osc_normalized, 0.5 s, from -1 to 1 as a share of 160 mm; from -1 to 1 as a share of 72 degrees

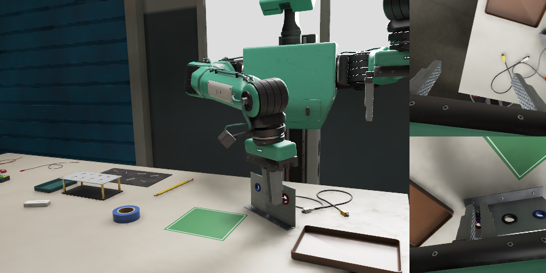R 728 81 65, -7 7 -100, -63 -78 -1, 9. L 664 317 232, 0 0 -100, 0 -100 0, 110. Camera 1432 235 324, -90 -39 -17, -39 92 -4

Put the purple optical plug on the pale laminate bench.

[0.119, -0.438, -0.094, 0.019, 0.021, -0.143, 0.87, -0.001, -0.001, 0.001, 0.000, 0.000, 0.000, -1.00]
